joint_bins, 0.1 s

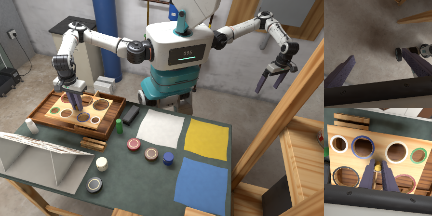R joints 78 130 -72 116 -79 95 23, 158 -572 144, 0 0 -100, -58 -81 0, 19. L joints 11 106 -7 113 106 -88 21, 341 452 152, 0 0 -100, 0 -100 0, 128. Torso joints 346. Base. Camera 930 -493 898, -62 30 -73, 37 93 7

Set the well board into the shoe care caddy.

129 134 126 121 128 128 115 0 128 128 128 128 128 128 128 255 128 128 128 128
